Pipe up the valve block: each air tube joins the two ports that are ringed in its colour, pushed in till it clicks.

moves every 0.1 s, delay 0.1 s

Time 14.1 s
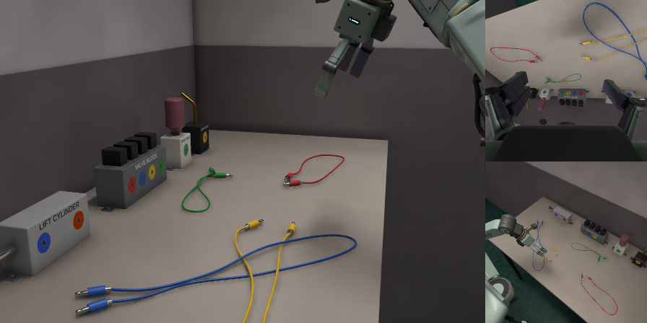C516 R537525465474591534451518414120e573521373

hold
B503497500
B510489501
B518480502
B523475502
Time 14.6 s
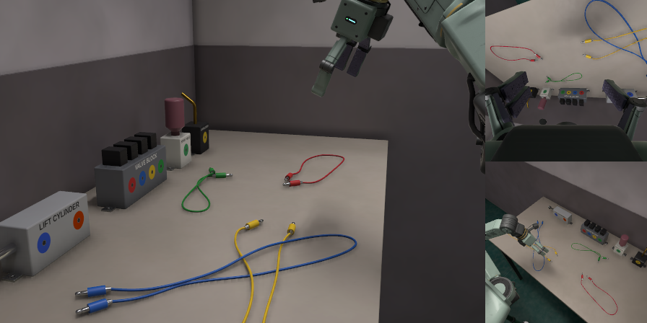C516 R535524469474590534452518414120e571521378

B521477502
B514485502
hold
hold
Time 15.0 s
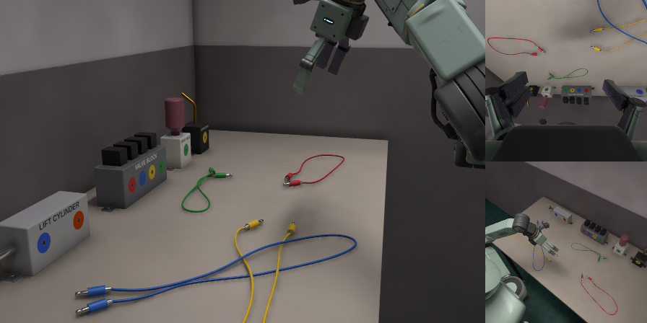C516 R530525478474591533452518414120e567521386

hold
hold
hold
hold
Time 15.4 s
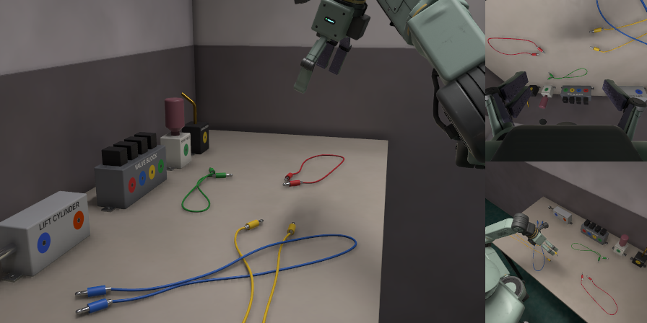C516 R530525477474591533452518414120e567521385

R500503504496504499460
R500507511492508498460
R499515522487515498460
R499522531483521497460
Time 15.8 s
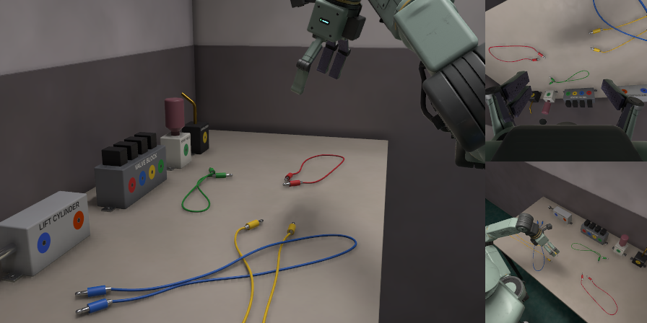C516 R530528482480594526442509419111e560516391

R499527538483524498460
R499531541486524500460
R499533543490525503460
R498533543494525506460
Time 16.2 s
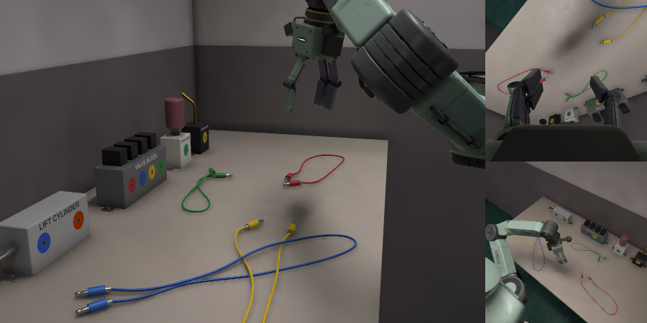C516 R529541500487599510416494445075e543510408

R498534544498525508460
R498534544501526508460
R497533544502526506500
R498533543500525504500
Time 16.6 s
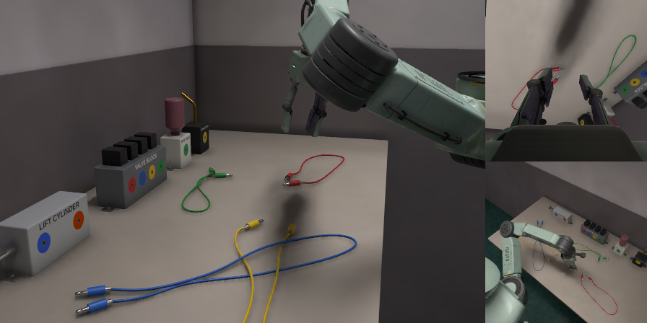C516 R528556519481597514403484481039e531515422

R499533542497525500500
R499533542493525496500e475519547
R498531539490524492500
R499529535489523491500
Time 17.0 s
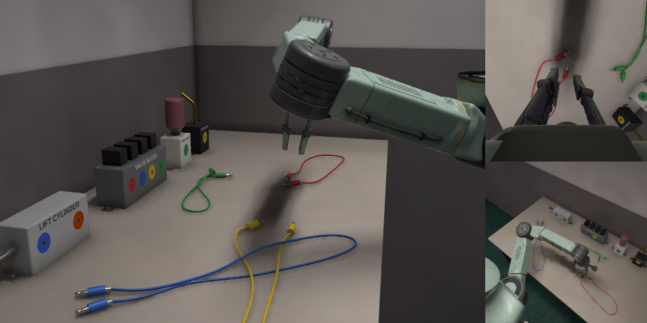C516 R528571537492599508403490520026e521522443

R500523526492516493500
R500518516495509496500
R499511507
R499505503
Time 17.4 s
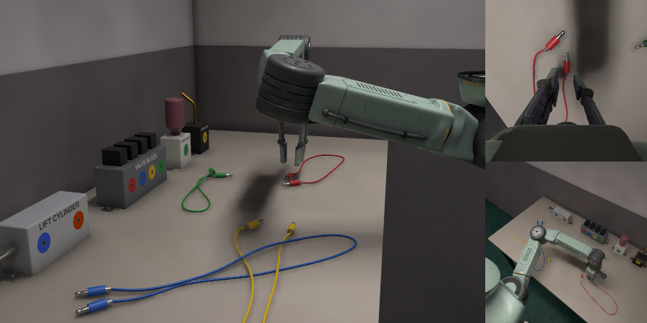C516 R527579545500600500407500537026e518526456

R500502501
hold
hold
hold
R500506499500500499500
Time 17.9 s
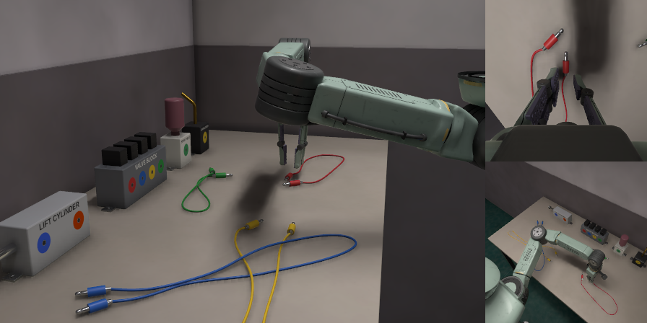C516 R527579545500600500407500536026e518526456

R500511498
R499515498
R499516498
R500512499
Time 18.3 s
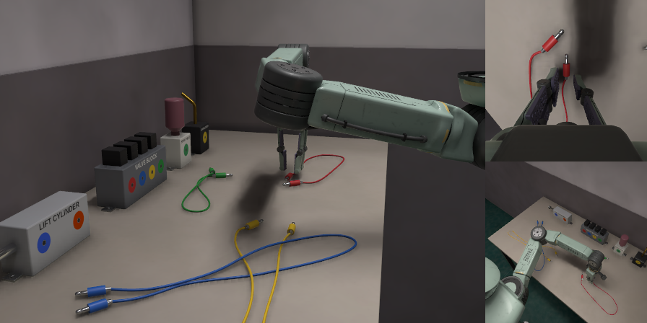C516 R527585545500600500407500536026e517529455

R501508500
hold
hold
R500501500500500500490
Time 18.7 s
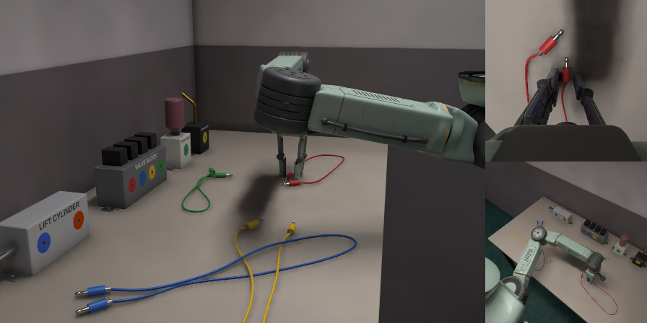C516 R527587544500600500407500536026e517530455

R500501500500500500490
R500501500500500500475
hold
hold
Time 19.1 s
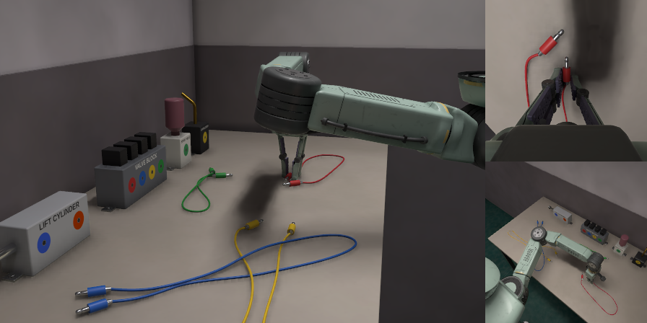C516 R527587544500600500407500536012e517530455

hold
hold
hold
hold
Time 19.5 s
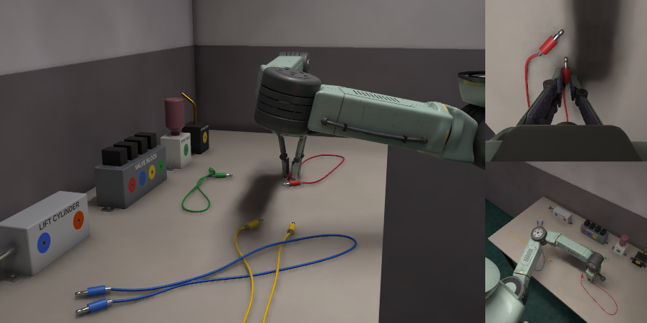C516 R527587544500600500407500536012e517530455

hold
R499493500
R498484498500501500500
R493474491500507500500
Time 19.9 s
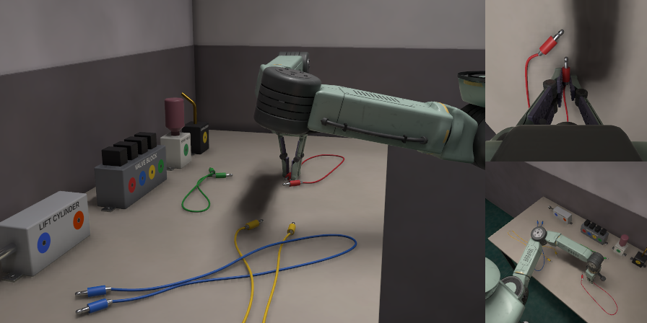C516 R527585544500600500407500537011e517529454

R487467484500513500500
R478469474499519500500
R471476466499524500500
R466486461500526500500e509495465
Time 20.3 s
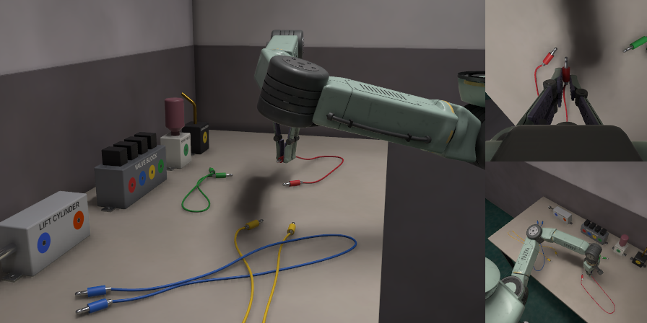C516 R520572536500600500418500557011e519526444

R464495460500527500500e510497465
R464499462499527500500e509502470
R463500464499526500500e510497474
R462500465499526500500e509497479
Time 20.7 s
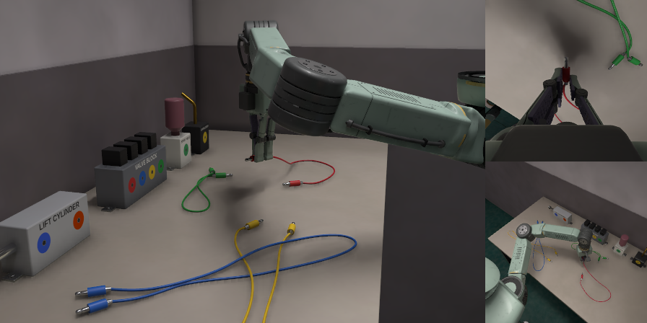C516 R504570518501600500446500584011e524525430

R460500465500527501500e507504481
R459501469500526501500e506500487
R456500471500526500500e505494493
R454500474500527500500
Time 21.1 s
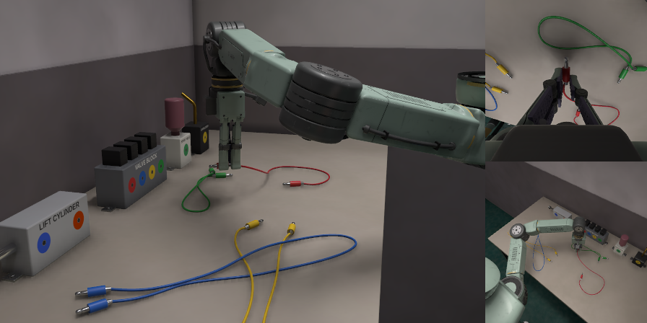C516 R486570504501600500483500599011e527525424

R453503478500526501500
R453513485499523501500
R457521493499518501500
R463521499500512501500
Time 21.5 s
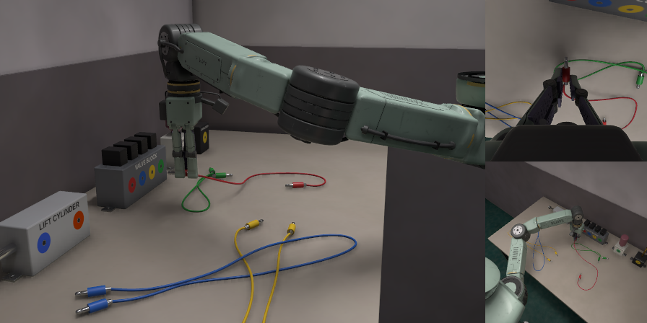C516 R466573495501600500519500598011e523529429

R472514502
R483506503500501502500
R491502504
R496500503
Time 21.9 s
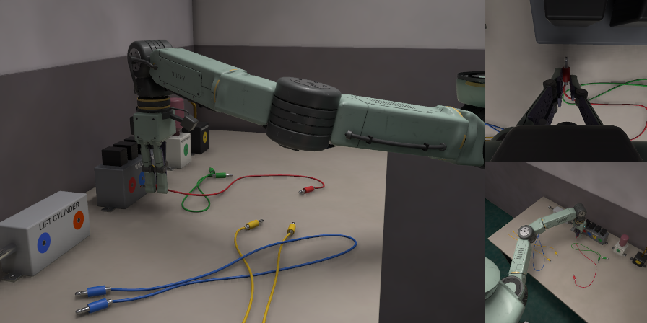C516 R456578495500600500526500596011e521532435

hold
hold
hold
R499500501
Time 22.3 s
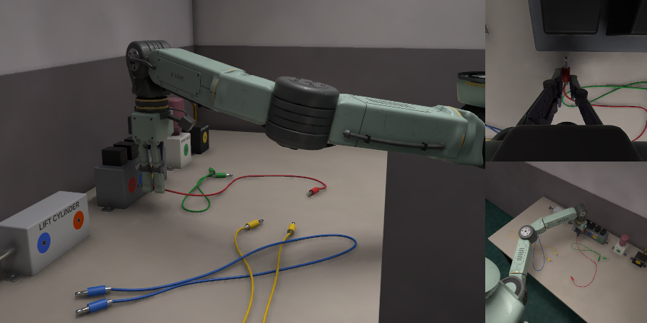C516 R455578495500600500526500596011e521532435

R497500502500501500500
R496500503
R495500503
R495500502
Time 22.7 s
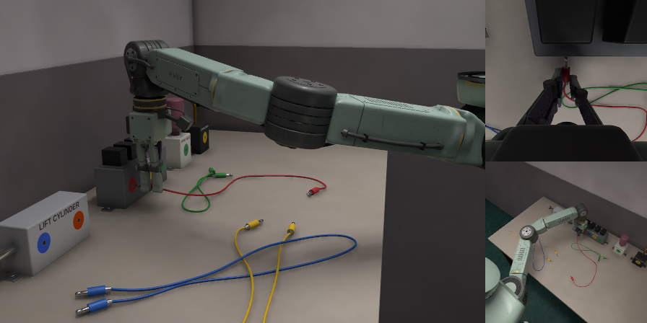C516 R453578496500600500527500596011e520532437

R495500502
R495500502
R495500501
R495500501
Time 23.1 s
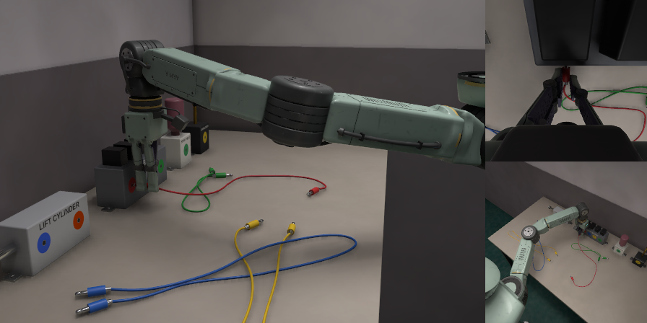C516 R451578497500600500527500596011e519532440

R495500502
R495500502
R494500502
R493500503
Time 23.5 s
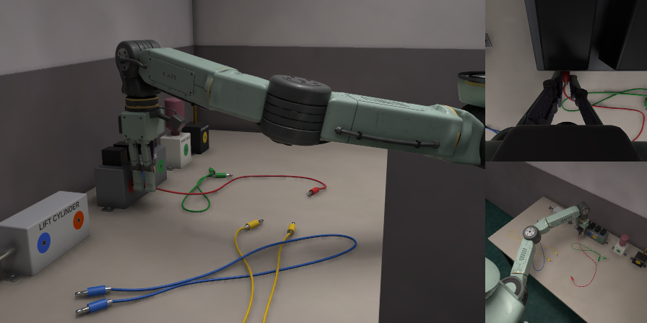C516 R450578497501600499527500596011e519532442

R492500503501500502500
R492500503501500503500
R491500503501500504500
R490499504
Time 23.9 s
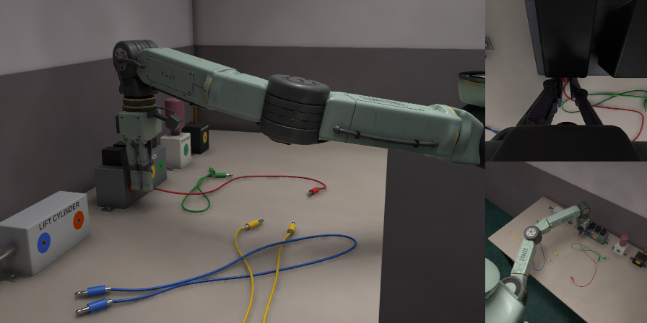C516 R449578498500600499527501596011e518532443

R489499504502500504500
R490499503
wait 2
R495499502501500502500
R498499501500501501500
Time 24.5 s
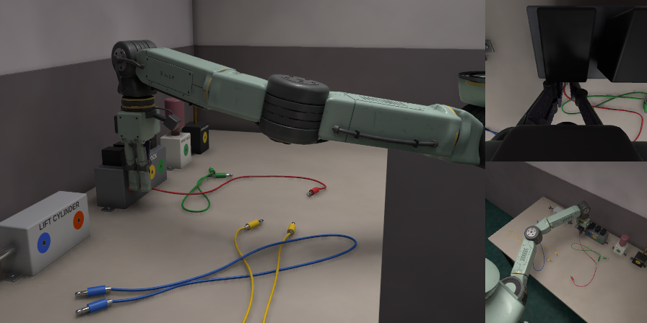C516 R448578498500600500527500596011e518532444

R500500501500501500500
R501500500500501499500
R502500500
hold
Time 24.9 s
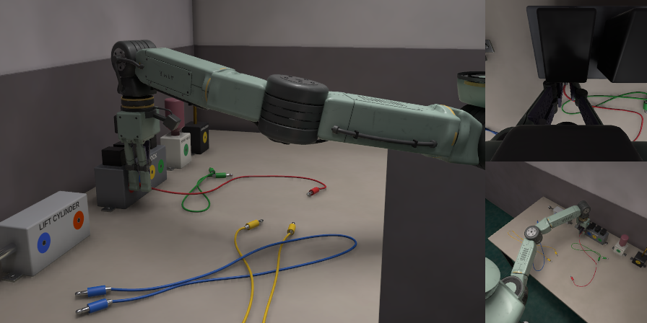C516 R448578498500600500527500596011e518532443

hold
R500500500500500500500
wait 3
R501500500500500500514
hold
hold
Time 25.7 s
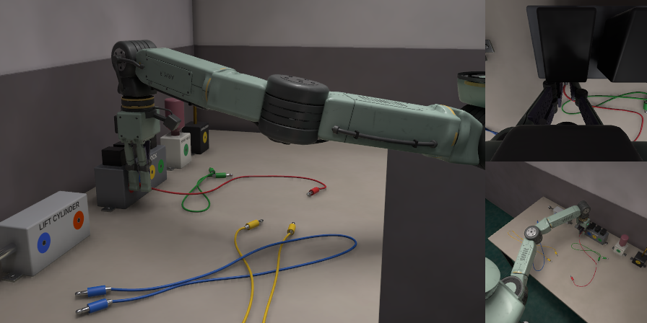C516 R448578498500600500527500596016e518532443

hold
hold
hold
R500497500
R502492500500500499500
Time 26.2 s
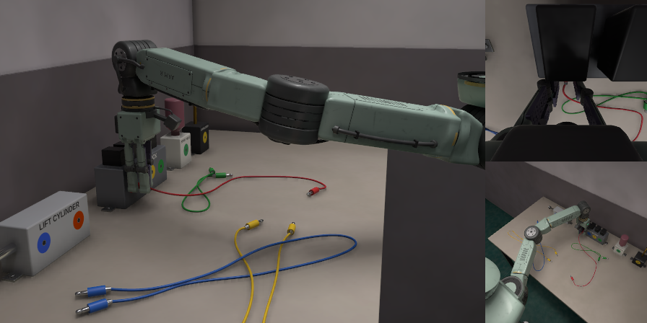C516 R448578498500600500527500596026e518531443

R507487500500499499500
R517482500500496500500
R529482502500492500500
R542486505500486500500
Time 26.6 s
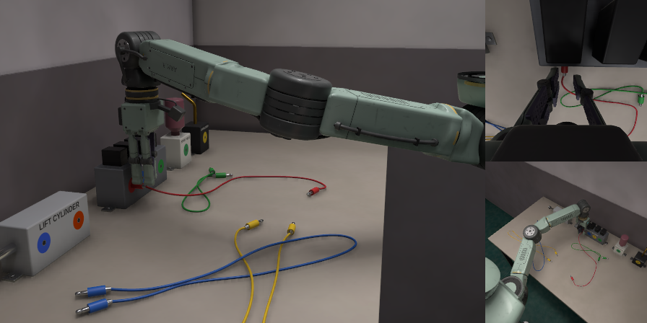C516 R453572498501600500523500597026e520528438

R551493509500481500500
R555498511500479499500
R555500512500479499500
R555500513500479499500
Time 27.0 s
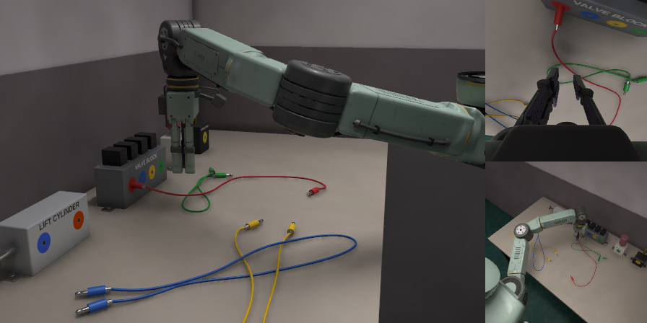C516 R475569502500600499495500600026e525525427

R555500513500478499500
R554500513500479499500
R555500514501479499500
R554500514501479499500
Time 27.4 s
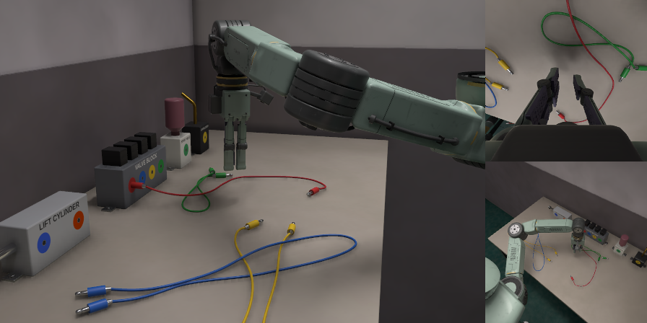C516 R499569508499600499464500593026e529520423

R554501513500479499500
R554502513500479499500
R554506513501479499500e498498506
R549513512501480499500e494505508
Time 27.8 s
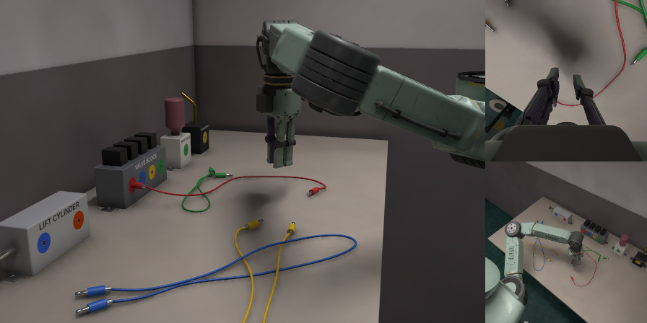C516 R523570514499600499437500577026e530515424

R541518510500483499500e495500510
R531518507500489499500e496499509
R518515505501494499500
R508510503
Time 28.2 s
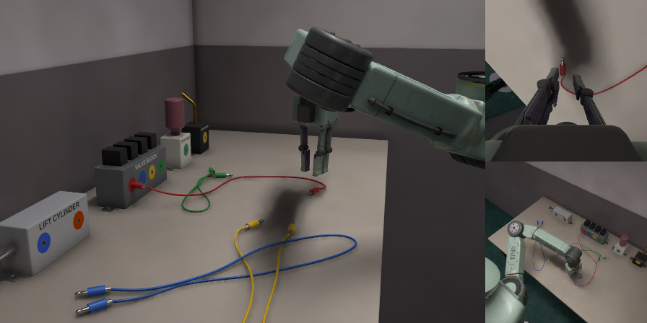C516 R539577517499600500422500562026e528515428

R502506501
hold
R500501500
hold
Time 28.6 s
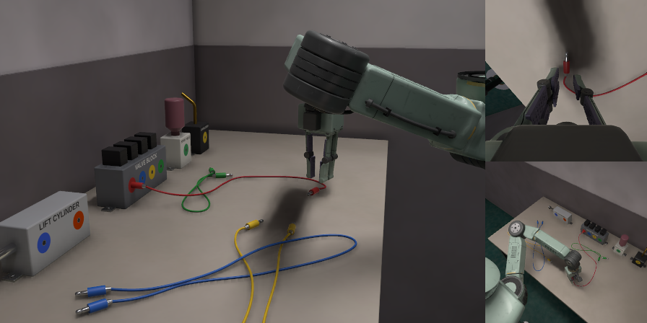C516 R540579518500600500421500561026e528516428

hold
R499505499
R498511499499500500500
R499514499
R499515500
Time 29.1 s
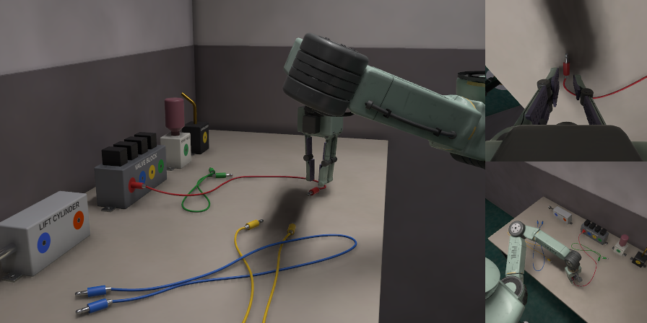C516 R539583518500600500421500561026e527518428

R500511500
R500507500
hold
R500501500500499500500
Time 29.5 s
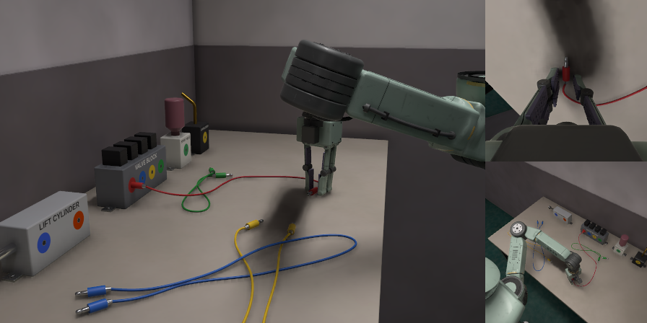C516 R539587518500600500421500561026e526519429

R500500500500499500474
hold
hold
hold
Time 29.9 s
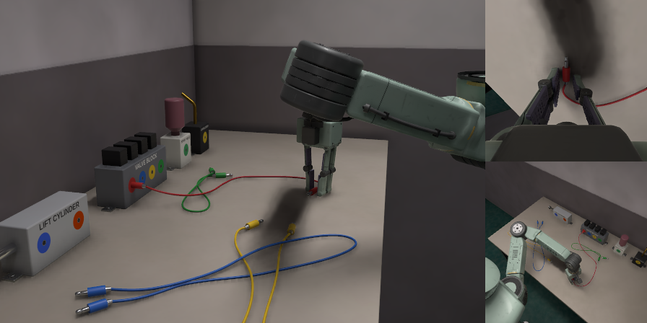C516 R539587518500600500420500561017e526519429

hold
hold
hold
hold
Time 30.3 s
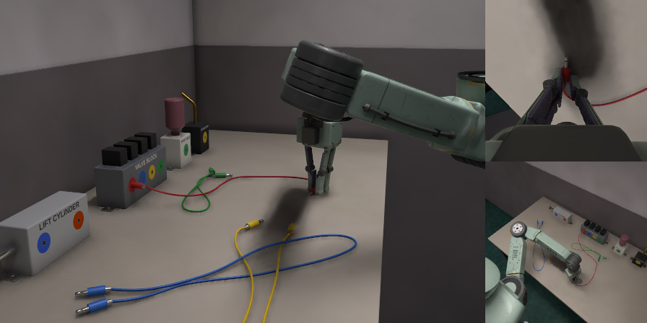C516 R539587518500600500420500561012e526519429

hold
hold
R499493499
R498485498500501500500
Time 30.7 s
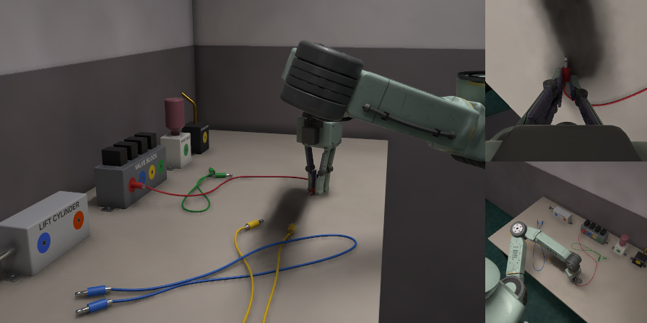C516 R539587518500600499420500561012e527519428

R492476492500505500500
R484470484500509500500
R475472474500512500500
R467479467500515500500
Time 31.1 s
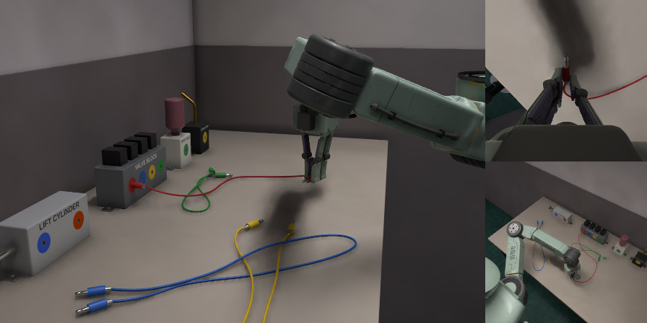C516 R534576513500600500426500568012e531518420

R462488463499517500500
R460495462499517500500
R460499462499516500500
R459501462499517501500e515507478
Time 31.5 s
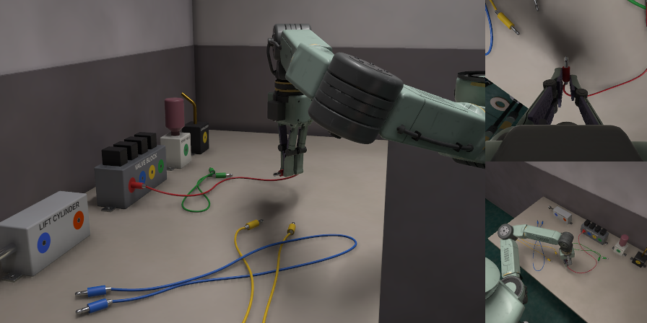C516 R518571496501600500445500584012e537526408

R459501463500517501500e517497482
R459500464499516501500e512500487
R457500464496516501500e507494495
R456501464491517502500e503484503
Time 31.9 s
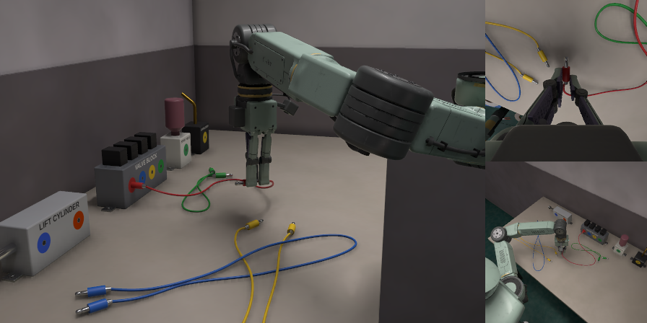C516 R500571480500600499468501595012e542525402

R456500465485517504500e497480512
R454500466479517505500
R454500469476516504500
R452499470474516503500
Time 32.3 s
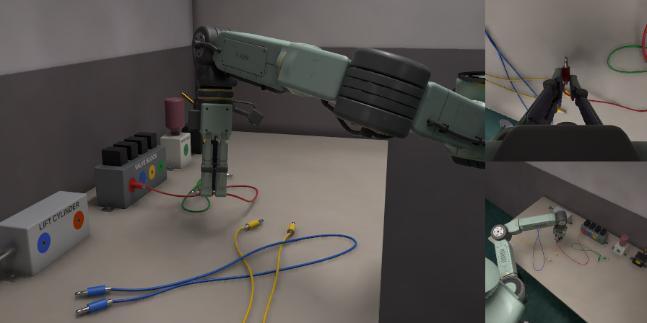C516 R481571464494597476492524597012e539518409

R450499473474516502500
R449501477474515501500
R451510483477513500500
R453519489481510499500
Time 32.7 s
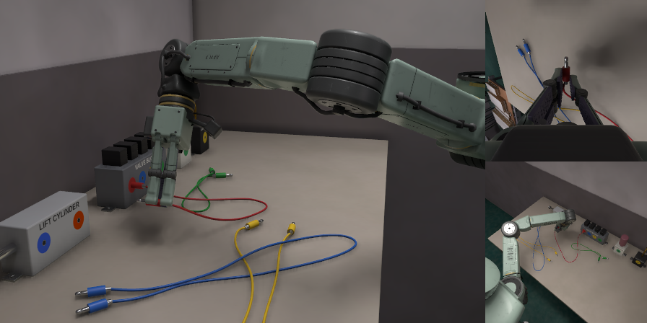C516 R459572452486582444513557581012e530516424

R460520496488506500500
R470513501495504501500
R481506503
R490502503
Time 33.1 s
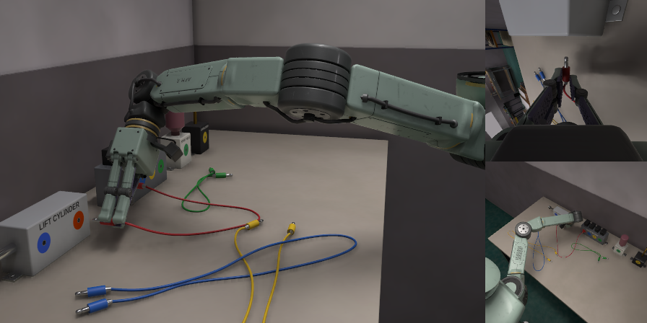C516 R444579450482573434520568571012e524522434

R495500503
R498500502499500501500
hold
hold
